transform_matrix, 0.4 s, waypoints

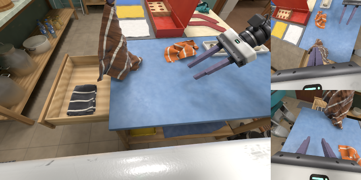R 443 -276 912, 0 67 -74, 100 5 5, 52. L 544 34 1136, 34 -32 -88, -87 -47 -17, 1. Base. Head -5 56. Camera 141 -6 1249, 56 -5 -83, -9 -100 0
right matrix: -0.073 0.997 0.002 0.443 0.737 0.053 0.674 -0.276 0.672 0.051 -0.739 0.912; gripper: 0.052
left matrix: 0.357 -0.868 0.344 0.544 -0.825 -0.466 -0.319 0.034 0.438 -0.170 -0.883 1.136; gripper: 0.001
base: 0.000 0.000 0.000
head: -0.087 0.977

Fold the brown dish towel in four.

right matrix: -0.043 0.999 -0.002 0.437 0.661 0.030 0.750 -0.263 0.750 0.031 -0.661 0.908; gripper: 0.056
left matrix: 0.217 -0.932 0.290 0.502 -0.872 -0.319 -0.372 0.030 0.439 -0.172 -0.882 1.171; gripper: 0.000
